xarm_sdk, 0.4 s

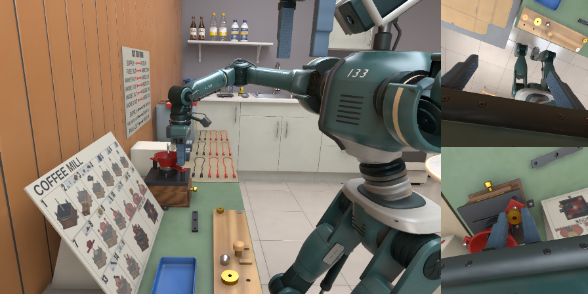R 499 -254 919, 0 0 -100, 21 98 0, 22. L 350 261 1248, 0 0 -100, 0 -100 0, 110. Base. Camera 533 688 1224, -16 -95 -26, -99 16 3
right.set_servo_cartesian([499.1, -254.1, 919.0, -179.8, -0.2, 168.1])
right.set_gripper_position(172)
left.set_servo_cartesian([349.8, 261.0, 1248.2, 180.0, 0.0, 0.0])
left.set_gripper_position(850)
base.move(0.0, 0.0, 0.0)

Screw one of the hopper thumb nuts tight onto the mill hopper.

right.set_servo_cartesian([496.3, -253.2, 910.3, -179.8, -0.3, 168.1])
right.set_gripper_position(0)
left.set_servo_cartesian([349.9, 260.9, 1248.3, 180.0, 0.0, 0.0])
